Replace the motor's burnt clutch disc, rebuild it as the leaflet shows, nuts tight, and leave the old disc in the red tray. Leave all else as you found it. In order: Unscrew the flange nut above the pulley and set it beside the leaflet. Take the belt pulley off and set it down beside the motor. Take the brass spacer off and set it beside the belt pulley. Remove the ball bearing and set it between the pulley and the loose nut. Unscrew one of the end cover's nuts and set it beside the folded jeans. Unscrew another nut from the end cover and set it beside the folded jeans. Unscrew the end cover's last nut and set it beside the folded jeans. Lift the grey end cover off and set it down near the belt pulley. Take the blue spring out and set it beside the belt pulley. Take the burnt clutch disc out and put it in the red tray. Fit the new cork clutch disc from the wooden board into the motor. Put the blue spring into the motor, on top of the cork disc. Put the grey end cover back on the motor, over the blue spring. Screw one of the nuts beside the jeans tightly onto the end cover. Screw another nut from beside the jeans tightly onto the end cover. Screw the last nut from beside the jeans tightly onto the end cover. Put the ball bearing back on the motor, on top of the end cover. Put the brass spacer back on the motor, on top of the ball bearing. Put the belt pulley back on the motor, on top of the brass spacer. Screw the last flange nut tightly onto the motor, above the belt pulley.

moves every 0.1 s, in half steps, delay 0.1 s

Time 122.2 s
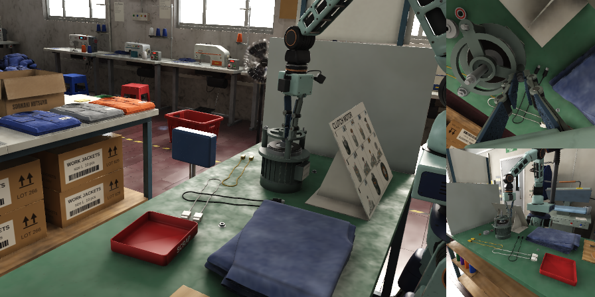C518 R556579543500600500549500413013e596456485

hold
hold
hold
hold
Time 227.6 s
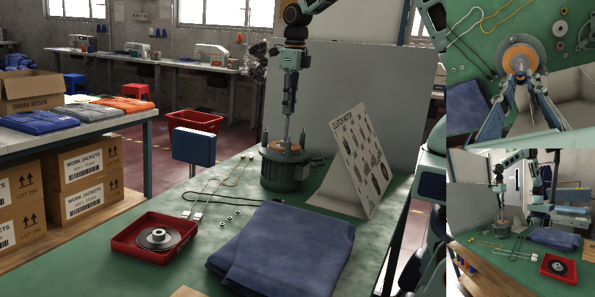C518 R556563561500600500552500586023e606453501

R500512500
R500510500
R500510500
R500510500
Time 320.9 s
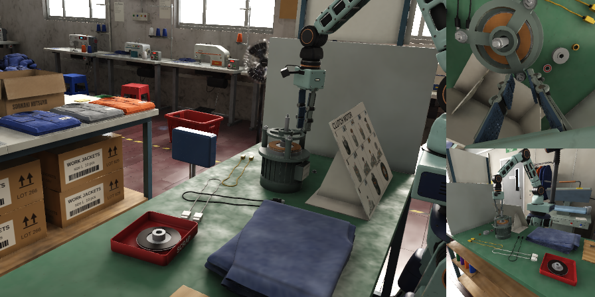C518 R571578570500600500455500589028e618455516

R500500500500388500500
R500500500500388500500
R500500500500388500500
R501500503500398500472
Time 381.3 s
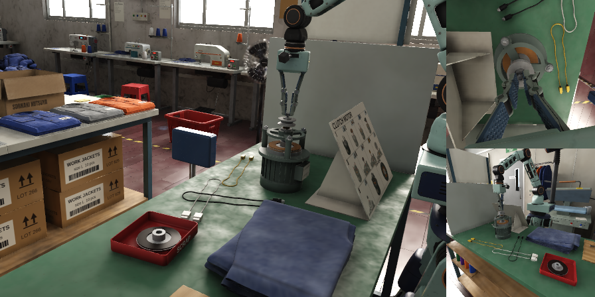C518 R556565561500600500403500526012e619454514

hold
hold
R501500503500542500500
R501500503500584500500
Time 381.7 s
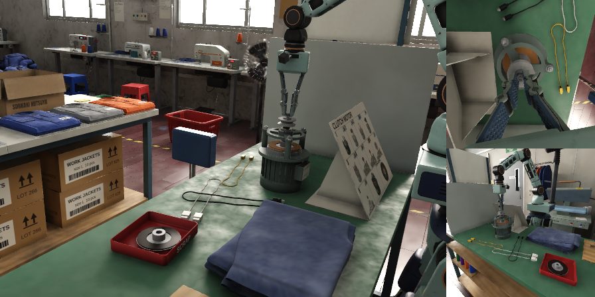C518 R556565561500600500404500529012e619454515

R499500502500602500500
R501500503500604500500
R501500503500604500500
R501500503500602500500
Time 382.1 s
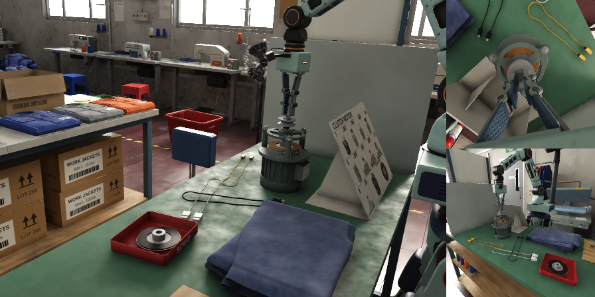C518 R556565561500600499450500587012e616453512

R499500502500602500500
R500500500501602498500
R500500500501604498500
R500502500500602500500
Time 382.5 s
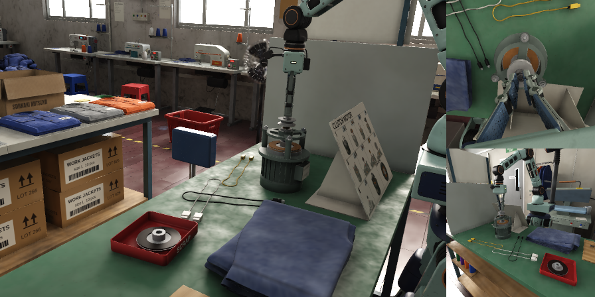C518 R556565561500600500524500597012e613453509

R500502500502602501500
R500502500500602500500
R500502500500602500500
R500502500500602500500
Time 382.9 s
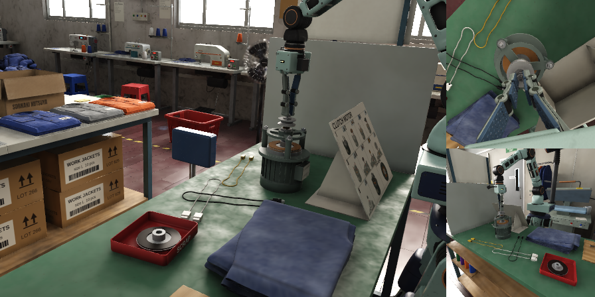C518 R556565561500600500585500553012e610453506

R500502500500602500500
R500502500500602500500
R500502500500600500500
R500502500500600500500
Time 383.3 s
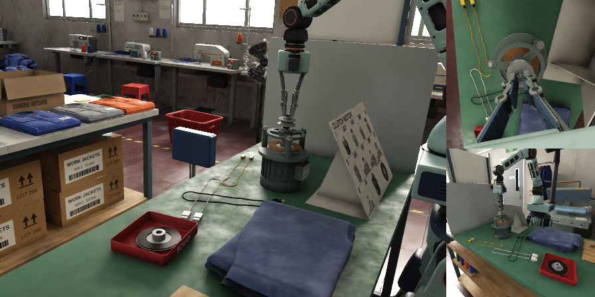C518 R556565561500600500598500480012e607453503

R500502500500604500500
R500502500500602500500
R498502499500602500500
R498502499500602500500
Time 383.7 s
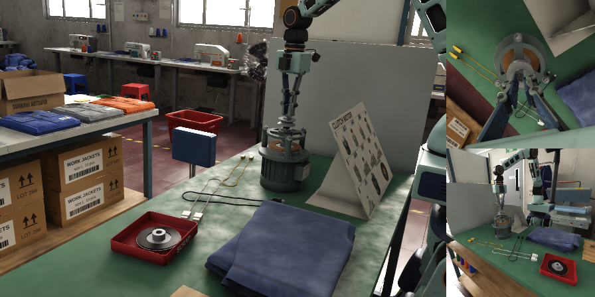C518 R556565561500600500557500418012e604454500

R498502499500602500500
R498502499500596500500
R498502499500558500500
R498500499500518500516
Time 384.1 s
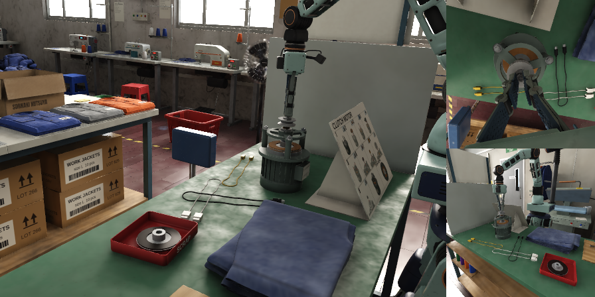C518 R556565561500600500489500401012e601455496

R500500500500478500500
R500500500500448500500
R501500503500420500500
R499498502500400500500
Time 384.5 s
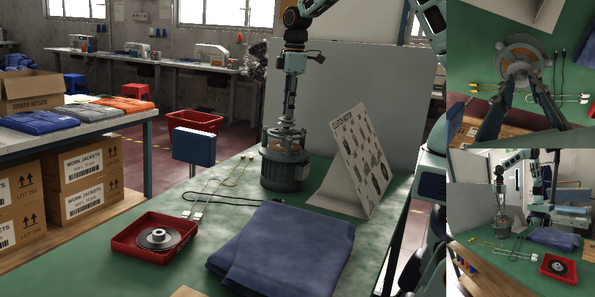C518 R556565561500600500512500401028e601455497

R500498500500390500500
R500500500500388500500
R500502500500390500500
R500500500500390500500
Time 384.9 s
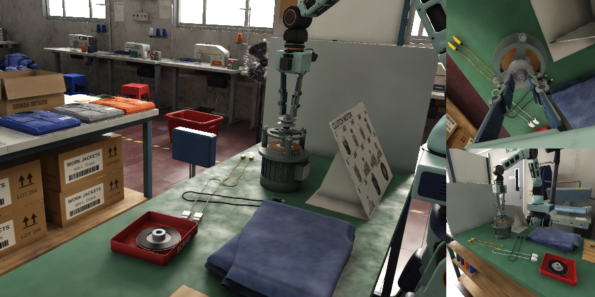C518 R556565561500600500581500441028e605454500

R500500500500390500500
R500500500500388500500
R500500500500388500500
R500500500500390500500
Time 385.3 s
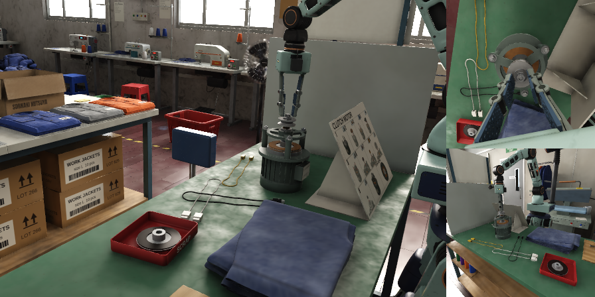C518 R555565561500600500598500520028e608453503

R502500501500388500500
R500500500500388500500
R500500500500388500500
R500500500501388498500
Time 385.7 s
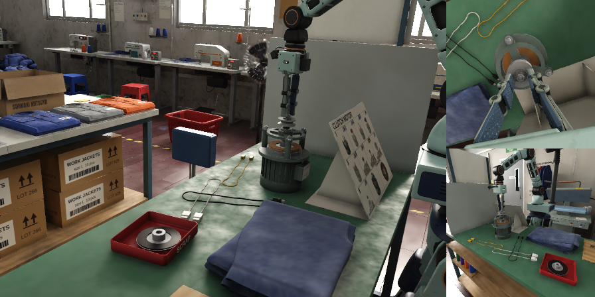C518 R556565561500600500551500586028e611453506

R500500500501390498500
R500500500498390499500
R500500500498390499500
R500502500500390500500
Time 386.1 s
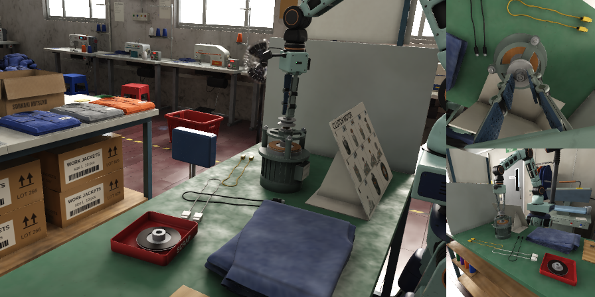C518 R556565561500600500471500596028e614453510

R500500500500388500500
R500500500500390500500
R499500502500390500500
R500500500500388500500
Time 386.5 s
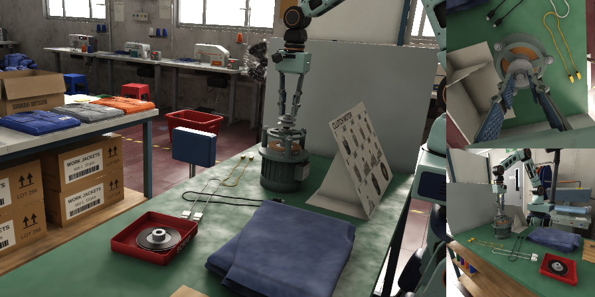C518 R556565561500600500409500543028e617454513

R500500500500388500500
R500502500500396500472
R500502500500436500500
R500500500500474500500
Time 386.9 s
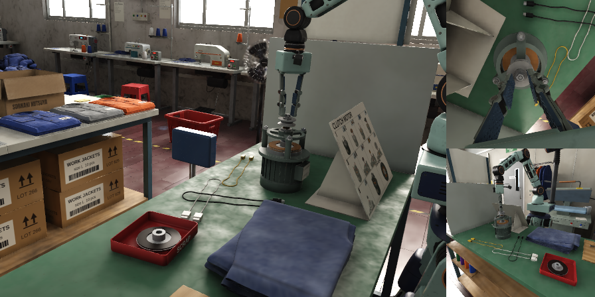C518 R556565561500600500405500467028e620454517

hold
hold
hold
hold
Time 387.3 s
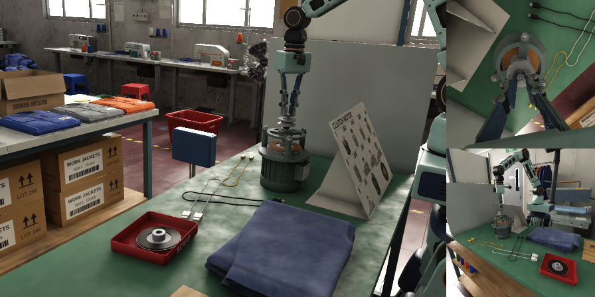C518 R555565561500600500407500462013e621455517

hold
hold
R500500500500546500500
R500500500500590500500
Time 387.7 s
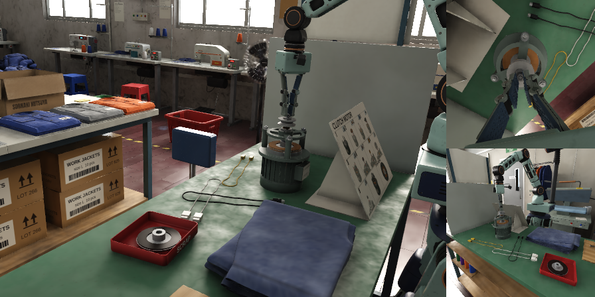C518 R556565561500600500406500467012e621455517

R500500500500606500500
R500500500500608500500
R500500500500606500500
R498500499500606500500
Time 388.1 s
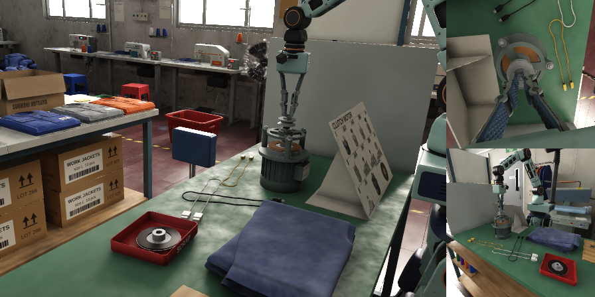C518 R556565561500600500410500543012e618454514

R498500499500608500500
R498500499500606500500
R498500499500608500500
R497500501502610501500
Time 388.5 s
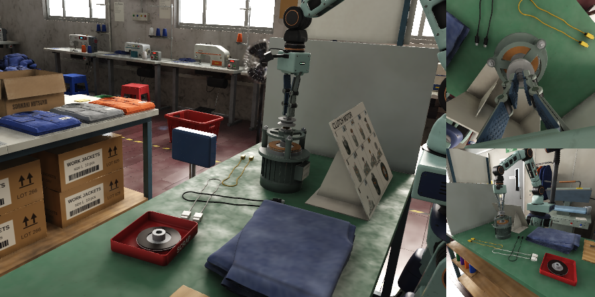C518 R556565561500600500468500595012e615453511

R497500501502608501500
R497500501500606500500
R497500501500608500500
R497500501502608501500
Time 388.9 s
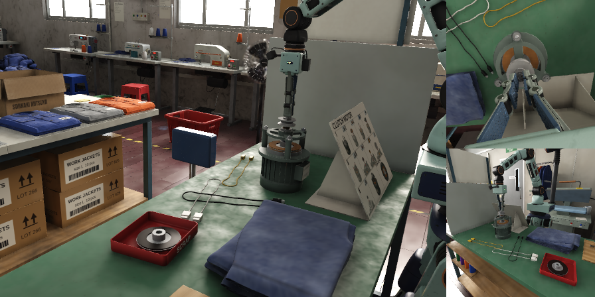C518 R556565561501600499547500588012e612453507

R497500501502606501500
R498500504502608501500
R498500504502608501500
R498500504502608501500
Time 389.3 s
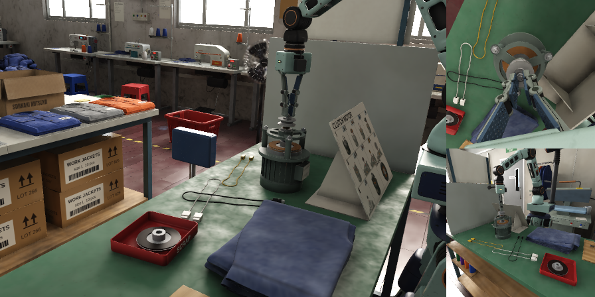C518 R556565561500600500596500527012e609453504

R498502504500606500500
R499502502500606500500
R501502503502608501500
R501502503502608501500
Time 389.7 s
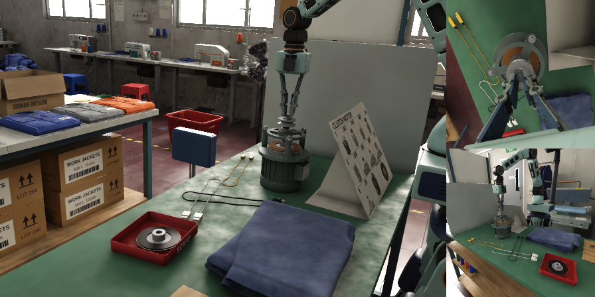C518 R556565561500600499586500450012e606454501

R501502503501608498500
R502502501501606498500
R502502501501608498500
R502502501500600500500
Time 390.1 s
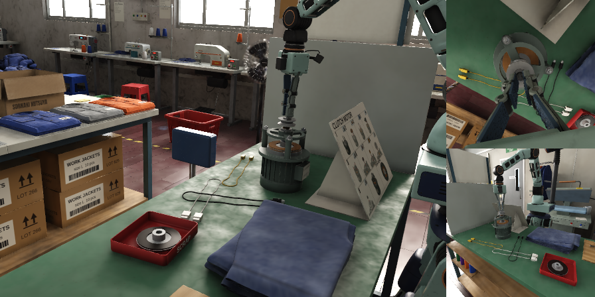C518 R555565561500600500523500403012e602455498

R502500501500562500500
R503500499501518498516
R503500499501478498500
R500498500500448500500
